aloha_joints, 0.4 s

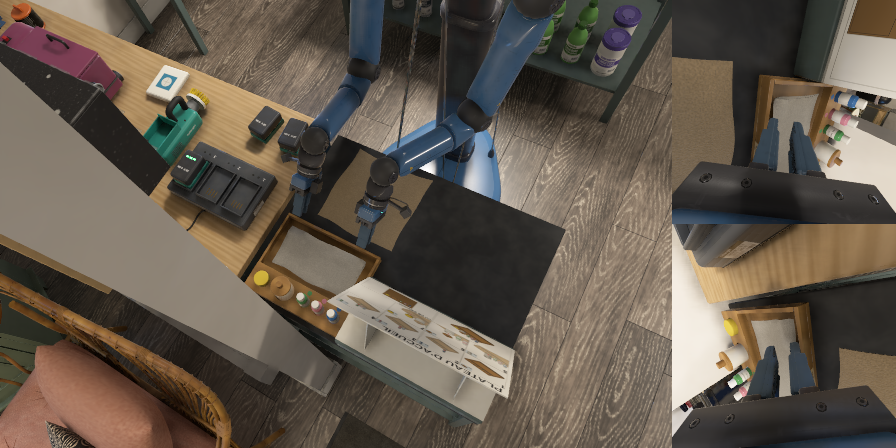R joints -4 11 98 -3 -69 -85, 639 -186 936, 65 -1 -76, -76 1 -65, 18. L joints -24 17 90 -16 -70 -66, 640 31 934, 64 0 -76, 76 -1 64, 18. Torso joints 723. Base. Camera 1029 385 2278, -27 -31 -91, -49 86 -14
[-0.416, 0.294, 1.563, -0.279, -1.213, -1.152, 0.19, -0.076, 0.185, 1.716, -0.059, -1.200, -1.485, 0.19, 0.723, 0.000, 0.000, 0.000]

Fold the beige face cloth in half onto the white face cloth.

[-0.414, 0.207, 1.793, -0.188, -1.531, -1.219, 0.19, -0.135, 0.109, 1.921, -0.077, -1.528, -1.427, 0.19, 0.723, 0.000, 0.000, 0.000]
